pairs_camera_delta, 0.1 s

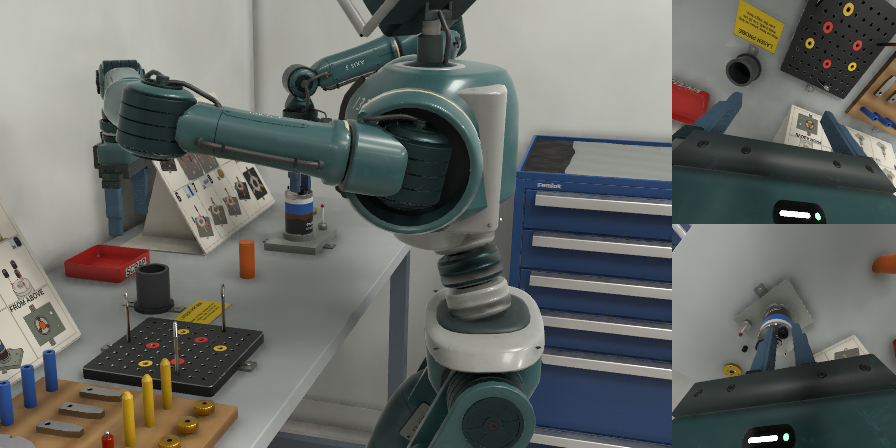R -72 -79 1824, -1 96 28, -62 22 -76, 23. L -319 -12 1396, -1 96 28, -10 28 -95, 110. Base. Camera 570, 1 -96 -28

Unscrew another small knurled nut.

R: position x=+1 y=+0 z=+1 rotation rx=-0.1 ry=+26.9 rz=+7.9 | L: position x=+0 y=+0 z=+0
